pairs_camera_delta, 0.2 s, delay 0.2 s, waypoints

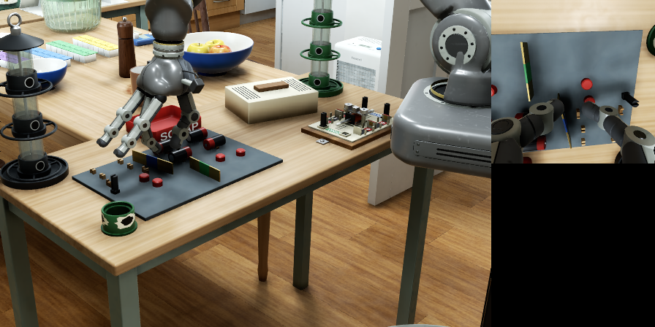R -161 -46 1411, -7 93 36, -76 18 -62, 23, tips 0 -24 176, 30 123 159, 0 22 178, -30 125 157. Base. Camera 1403, 1 -91 -42

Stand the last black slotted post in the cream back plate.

position x=-84 y=+26 z=-49 rotation rx=+0.3 ry=-6.1 rz=-2.3 grip=+1 thumb thumb_x=+0 thumb_y=+0 thumb_z=+0 index index_x=+0 index_y=+3 index_z=-2 middle middle_x=+0 middle_y=+0 middle_z=+0 ring ring_x=+0 ring_y=+0 ring_z=+0 | base forward=+0 left=+0 turn_left=+0.0
